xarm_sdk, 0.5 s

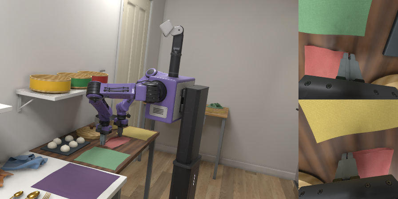R 452 -116 814, 0 0 -100, -99 -10 0, 2. L 441 105 814, 0 0 -100, 99 10 0, 4. Base. Camera -567 1549 1457, 43 -88 -18, -88 -45 11
right.set_servo_cartesian([451.8, -116.2, 813.7, 179.7, -0.1, -84.2])
right.set_gripper_position(18)
left.set_servo_cartesian([440.8, 105.0, 813.7, -179.9, 0.1, 95.9])
left.set_gripper_position(35)
base.move(0.0, 0.0, 0.0)

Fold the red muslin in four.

right.set_servo_cartesian([441.3, -118.0, 863.5, 179.8, -0.1, -82.2])
right.set_gripper_position(0)
left.set_servo_cartesian([419.3, 101.3, 863.0, -179.8, 0.0, 97.4])
left.set_gripper_position(0)
